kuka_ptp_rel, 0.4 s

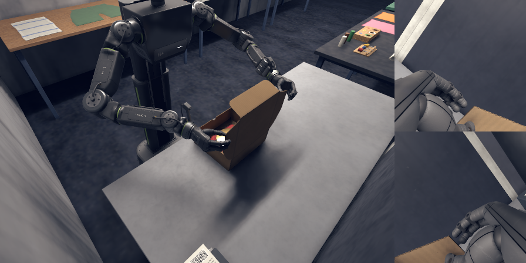R joints 41 49 -50 95 -1 -17 147, 660 -185 249, 54 83 -14, 84 -54 0, 23, tips 13 23 104, 20 58 105, 5 58 105, -8 34 55, -18 33 50. L joints 41 51 -50 96 -3 -16 150, 659 197 249, 54 -83 -14, -84 -55 0, 22, tips 13 -23 103, 17 -57 105, 4 -59 105, -10 -59 102, -23 -61 91. Torso joints 761. Base. Camera 963 -601 796, -51 48 -71, 67 74 1

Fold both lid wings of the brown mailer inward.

R: PTP_REL {A1 -0.27, A2 -0.71, A3 0.25, A4 0.44, A5 -0.18, A6 -0.86, A7 -0.43}
R: GRIP(24.5)
R: SET_thumb({thumb_x 0.0, thumb_y 1.7, thumb_z 0.0})
R: SET_middle({middle_x 0.0, middle_y -1.6, middle_z 0.0})
L: PTP_REL {A1 -0.17, A2 -0.91, A3 0.27, A4 0.26, A5 0.13, A6 -0.87, A7 -0.82}
L: GRIP(25.0)
L: SET_thumb({thumb_x 0.0, thumb_y 3.2, thumb_z 1.3})
L: SET_index({index_x 0.0, index_y -0.1, index_z 0.4})
L: SET_middle({middle_x 0.0, middle_y 0.0, middle_z 1.0})
L: SET_ring({ring_x 0.0, ring_y 1.9, ring_z 0.0})
L: SET_little({little_x 0.1, little_y 1.9, little_z 0.0})
